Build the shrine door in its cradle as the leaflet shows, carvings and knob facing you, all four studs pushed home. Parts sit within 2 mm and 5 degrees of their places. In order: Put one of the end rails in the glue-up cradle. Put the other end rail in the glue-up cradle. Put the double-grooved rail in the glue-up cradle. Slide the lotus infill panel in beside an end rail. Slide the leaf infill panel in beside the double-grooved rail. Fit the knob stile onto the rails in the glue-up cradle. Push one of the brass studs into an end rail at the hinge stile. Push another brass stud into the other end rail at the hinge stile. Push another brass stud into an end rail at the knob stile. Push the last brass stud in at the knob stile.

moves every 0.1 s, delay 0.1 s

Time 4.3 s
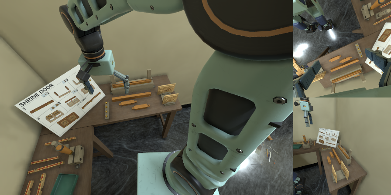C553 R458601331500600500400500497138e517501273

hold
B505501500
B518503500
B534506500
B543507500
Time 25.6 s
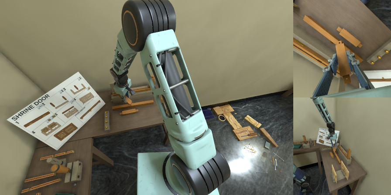C553 R461666372494599516455512411029e499528318

R484491511505512514500
R484491511505512513500
R483492510505512512500
R483492510506513512500
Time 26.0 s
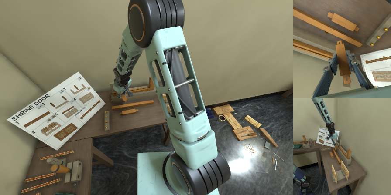C553 R454663377479594526438508422029e502526317

R484491510506513511500
R484491509506514510500
R483492508506515509500
R484492507507515508500
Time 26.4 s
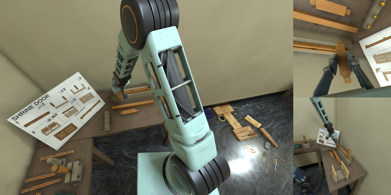C553 R447659381470587539423502436029e497525314

R486493507507516507500
R487494506507516505500
R489496506508517503500
R492498504508517502500
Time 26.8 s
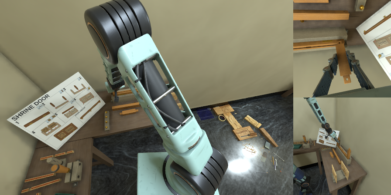C553 R441656384472579554410498456029e483527304

R495500503507515501500
R497501502507513500500
hold
R499500499502503499500
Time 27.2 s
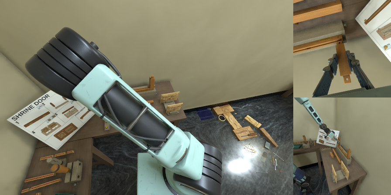C553 R438656386484572567403499478029e464535288

R501501500
hold
hold
hold
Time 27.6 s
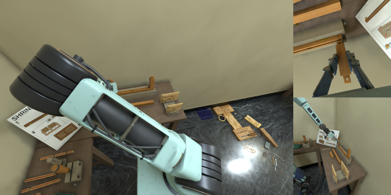C553 R438656386486571569402501480029e461537284

hold
R500502501500499500500
R501504502501498501500
R501505502501497501500
R500505501
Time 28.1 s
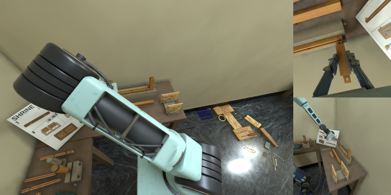C553 R438657386485571569402500479029e462537286

R500505501
R499505500
R500506500
R501506500
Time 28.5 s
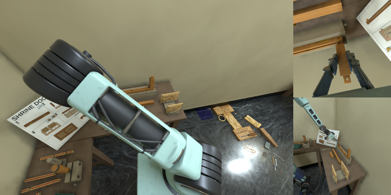C553 R438659387484570569403500477029e463538289

R500506500
R500506500
R500505499
R500505499
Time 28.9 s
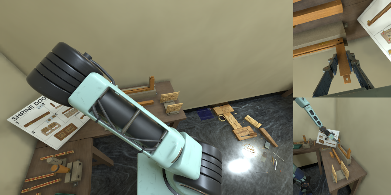C553 R438662387484570569403500477029e462540290

R500505500
hold
hold
R500502500500500500513
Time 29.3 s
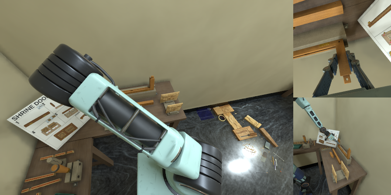C553 R438663387484570569403500477029e461541291

hold
hold
R500500500
R501499498
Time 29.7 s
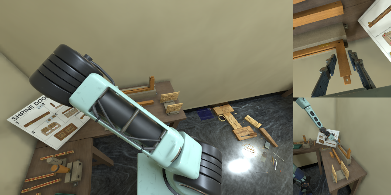C553 R438663387484570569403500477042e461541291

R502493492
R503487487499499499496
R503486486498496498500
R504492489497492495500
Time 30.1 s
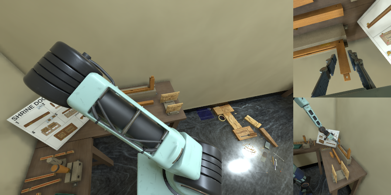C553 R439661384484570569403500477040e463538288

R506501492495488493500
R509509494494486491500
R511514494493485491500
R512517492493485490500
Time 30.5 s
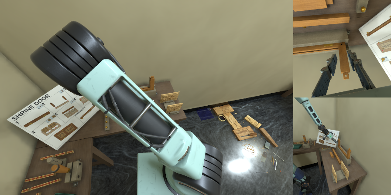C553 R442660380480577561408508461038e469532292

R515518491493486490500
R515519489493487490500
R516518489493487489500
R516516488492487488500
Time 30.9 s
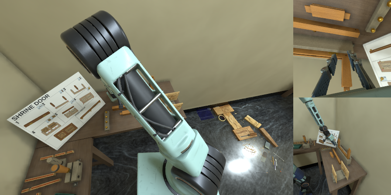C553 R448668375481585549421516441038e476531302

R515514487492488488500
R514512488493488488500
R513510488493488487500
R513508489493488487500
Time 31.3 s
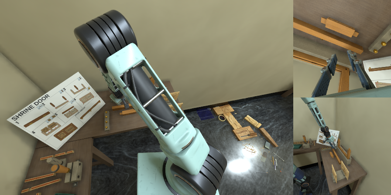C553 R454675370489593536437521426038e479532306

R511506490493489487500
R510505490493489487500
R507504491494489487500
R508503493494488486500
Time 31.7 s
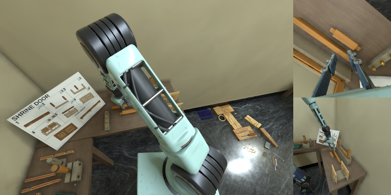C553 R459677365502597525455524414038e478534307

R507503494494488486500
R506503495494489487500
R505503496494489487500
R505503496494489486500
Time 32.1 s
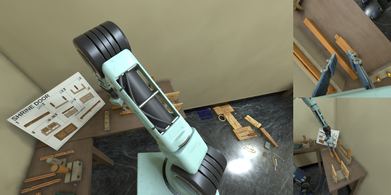C553 R462679363516597519474523406038e474538308

R504503497495489486500
R504503498495489486500
R504503498495489486500
R502504498495489486500
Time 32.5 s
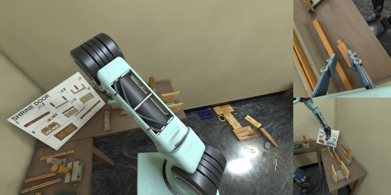C553 R464680361533593515494518402038e470544308

R502504499495489486500
R502503500495489486500
R501503500496490488500
R501502500497493491500
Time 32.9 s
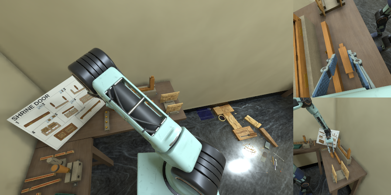C553 R466681361552584515516507402038e464553308

R500501500498496495500
hold
hold
R500507499501499500500
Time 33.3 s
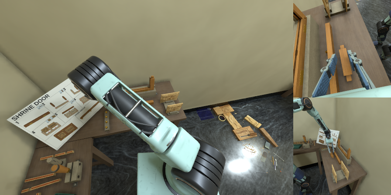C553 R466682361558580516524502403038e461558308

R500513498
R500517498
R499517500
R499517500
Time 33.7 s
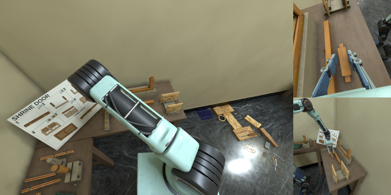C553 R466686360558579517525503403038e460561308

R500515500
R501509500
hold
hold
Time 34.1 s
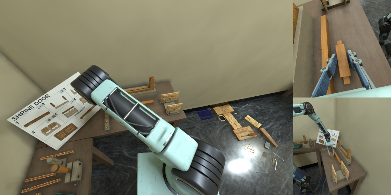C553 R466692360558579517525503403038e459566308

hold
R499500500500499500480
hold
hold
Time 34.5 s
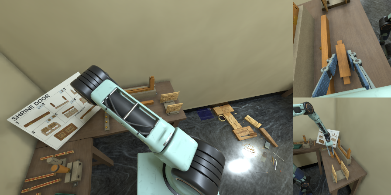C553 R465692360558580518526503403033e459566308

hold
hold
hold
hold
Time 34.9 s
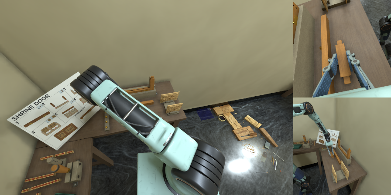C553 R465692360558580518526503403029e459566308

hold
R501491500
R501483500500501501500
R501479502501506504500
R501480505502510508500
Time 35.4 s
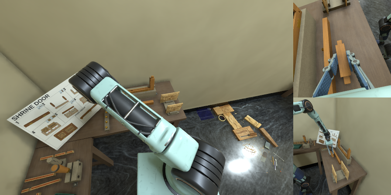C553 R466689360557580518525503403029e460562308

R501481508502511511500
R501483510503510511500
R502484511504510512500
R502485511505510513500
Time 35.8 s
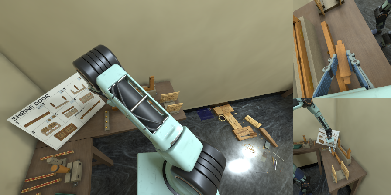C553 R466680364546588513508510401029e467552310

R502484512506511514500
R502483514506511513500
R503482516505511513500
R503482517505511514500
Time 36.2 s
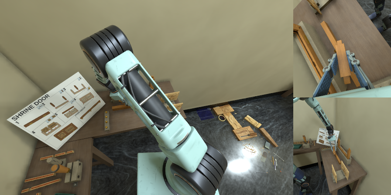C553 R467674369532594514491518402029e475541311

R503482518505510514500
R502481520505510514500
R502483519505511513500
R503484518506511513500
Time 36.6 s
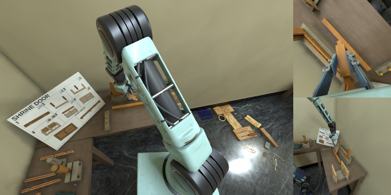C553 R468665378512598519469522407029e486532313

R503486517507511513500
R502487516506511513500
R501489514506512512500
R502491512507512512500
